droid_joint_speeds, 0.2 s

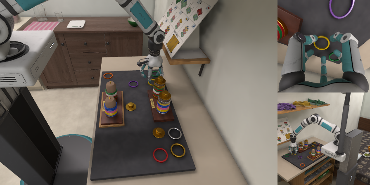R joints -18 60 78 0 42 -46, 653 197 887, 0 0 -100, 44 90 0, 66, tips 0 -41 147, 39 -13 147, 24 33 147, -24 33 147, -39 -13 147. Torso joints 807. Base. Camera 473 -573 1464, 10 73 -67, 99 -11 3

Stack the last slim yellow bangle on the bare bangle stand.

[0.04, 0.03, -0.07, 0.00, 0.04, -0.04, 0.58, 0.000, 0.000, 0.000, 0.000, 0.000, 0.000, 0.000, 0.000, 0.000, 0.000, 0.000, 0.000, 0.000, 0.000, 0.000, 0.000, 0.000, 0.000, 0.00]
